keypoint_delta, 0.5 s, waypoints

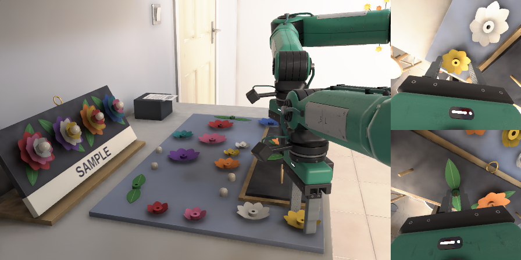R 218 356 868, 0 100 0, -31 0 95, 18. L 194 388 621, 0 100 -1, -12 1 99, 62. Base. Camera 418, -1 33 95, 100 2 0

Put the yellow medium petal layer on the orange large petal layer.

R500513500498500504501500495 L500500500500500495499500504 B500500500
